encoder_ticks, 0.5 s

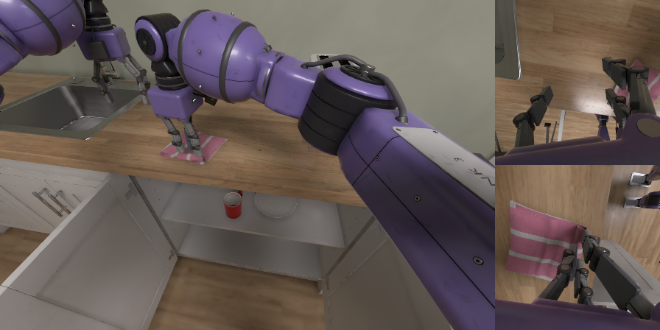R joints 125 13 -65 59 85 -100 -9, 589 236 964, 0 0 -100, -99 15 0, 3. L joints 112 75 -56 50 84 -107 -156, 699 460 1041, 0 0 -100, 37 -93 0, 90. Torso joints 352. Camera 206 14 1281, 72 12 -68, 17 -99 0
3473,2194,1310,2718,3016,914,1945,3,3328,2896,1406,2618,3008,832,270,90,352

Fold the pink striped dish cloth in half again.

3446,2196,1302,2749,3002,930,1965,7,3328,2895,1406,2618,3008,832,269,90,352
